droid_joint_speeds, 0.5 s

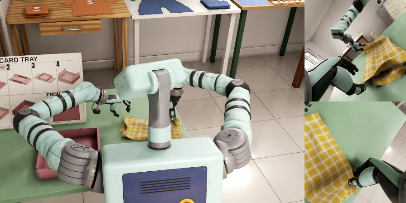R joints 102 50 -84 75 139 -105 82, 561 -147 23, -73 8 -68, 67 -4 -74, 0, tips 13 33 105, 19 40 105, 2 39 106. L joints 86 59 -68 90 133 -43 -33, 605 65 49, 9 -32 -94, -25 91 -33, 37, tips 12 -15 104, 18 -64 106, 3 -64 106. Torso joints 125. Base. Camera -636 157 972, 81 -14 -57, -16 -99 3

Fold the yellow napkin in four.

[0.00, 0.00, 0.00, 0.00, 0.00, 0.00, 0.00, 1.00, 0.000, 0.000, 0.000, 0.000, 0.000, 0.000, 0.000, 0.000, 0.000, -0.01, -0.02, 0.00, -0.02, -0.01, 0.00, -0.01, 0.55, 0.000, 0.000, 0.000, 0.000, 0.000, 0.000, 0.000, 0.000, 0.000, 0.000, 0.000, 0.000, 0.000]
